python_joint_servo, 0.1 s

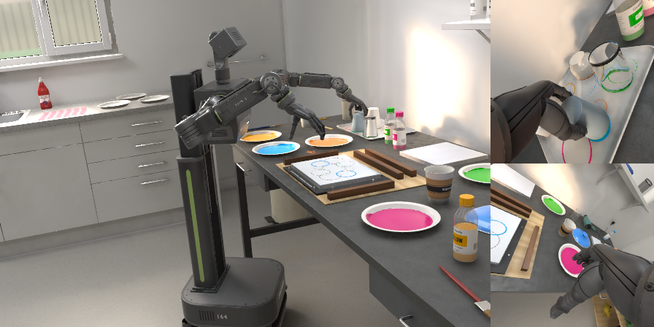R joints 135 93 -108 105 87 -80 13, 443 -469 252, 0 0 -100, 100 0 0, 81, tips 13 -10 103, 18 89 104, 3 90 105, -11 90 102, -24 88 86. L joints 99 70 -111 61 104 -44 -9, 576 566 81, 0 1 -100, -100 -7 0, 50, tips 14 -13 104, 19 -77 107, 5 -74 105, -8 -34 51, -18 -33 46. Torso joints 634. Base. Camera 641 -1991 645, -25 92 -29, 97 23 -9
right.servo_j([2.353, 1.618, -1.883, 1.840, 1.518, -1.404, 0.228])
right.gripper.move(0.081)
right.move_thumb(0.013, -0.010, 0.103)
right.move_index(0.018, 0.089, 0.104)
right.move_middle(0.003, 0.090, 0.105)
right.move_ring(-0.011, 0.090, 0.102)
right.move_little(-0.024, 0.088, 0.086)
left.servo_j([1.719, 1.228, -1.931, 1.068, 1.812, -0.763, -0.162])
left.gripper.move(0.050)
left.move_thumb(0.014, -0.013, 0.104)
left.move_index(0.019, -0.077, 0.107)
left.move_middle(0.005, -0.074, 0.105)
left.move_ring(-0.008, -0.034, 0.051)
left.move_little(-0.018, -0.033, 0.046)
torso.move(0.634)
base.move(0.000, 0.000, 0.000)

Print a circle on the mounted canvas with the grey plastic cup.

right.servo_j([2.354, 1.619, -1.883, 1.841, 1.518, -1.404, 0.228])
left.servo_j([1.783, 1.238, -1.920, 1.090, 1.758, -0.831, -0.110])
left.gripper.move(0.035)
left.move_thumb(0.013, -0.027, 0.102)
left.move_index(0.019, -0.075, 0.107)
left.move_middle(0.005, -0.061, 0.103)
left.move_ring(-0.008, -0.034, 0.050)
left.move_little(-0.018, -0.033, 0.045)
